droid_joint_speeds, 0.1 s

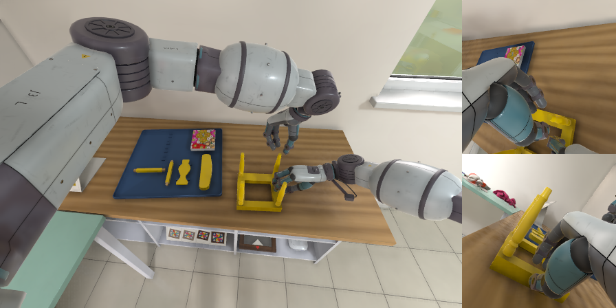R joints 81 54 -92 87 -21 49 72, 631 -144 46, -1 56 -83, -1 83 56, 18, tips 21 39 153, 30 77 154, 6 77 154. L joints 115 9 -104 90 75 -94 125, 698 -117 208, -18 -10 -98, -69 -70 19, 26, tips 21 -35 153, 34 -81 154, 9 -82 155. Torso joints 497. Base. Head 6 46. Camera 185 8 685, 69 7 -72, 10 -99 0

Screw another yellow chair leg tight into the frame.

[0.00, 0.00, 0.00, 0.01, 0.00, -0.01, 0.00, 0.85, 0.000, 0.000, 0.000, 0.000, 0.000, 0.000, 0.000, 0.000, 0.000, -0.07, -0.03, -0.04, 0.02, -0.11, 0.01, 0.29, 0.78, 0.000, 0.000, 0.000, 0.000, 0.000, 0.000, 0.000, 0.000, 0.000, 0.002, 0.000, 0.000, 0.00, 0.00, 0.00]
